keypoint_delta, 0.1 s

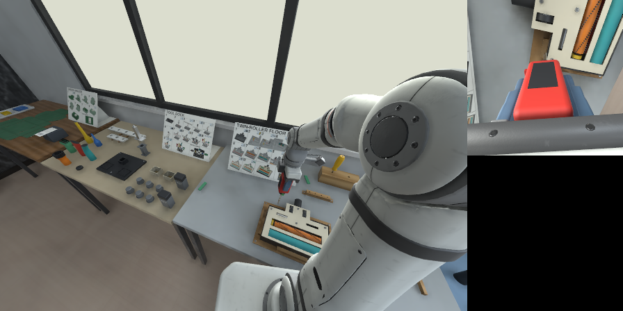R 210 508 403, 0 100 0, -10 0 -99, 42. Base. Camera 735, 0 66 75, 100 0 0

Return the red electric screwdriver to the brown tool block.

R549490519501500490499500510 B500500500
